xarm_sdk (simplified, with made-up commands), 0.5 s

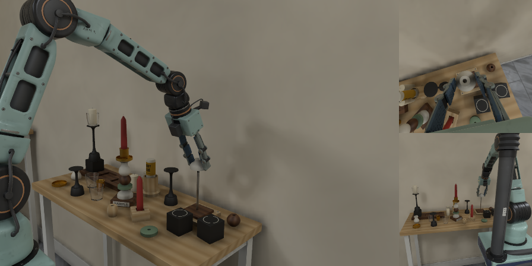R 614 -12 192, 42 -2 -91, -2 -100 1, 55. Base. Camera -158 -708 517, 73 65 -22, 67 -74 3
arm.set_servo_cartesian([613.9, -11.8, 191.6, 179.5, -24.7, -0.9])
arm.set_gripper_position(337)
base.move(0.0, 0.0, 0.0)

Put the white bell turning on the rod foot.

arm.set_servo_cartesian([613.3, -11.8, 125.5, 179.5, -24.6, -0.9])
arm.set_gripper_position(277)
base.move(-0.1, 0.0, 0.0)
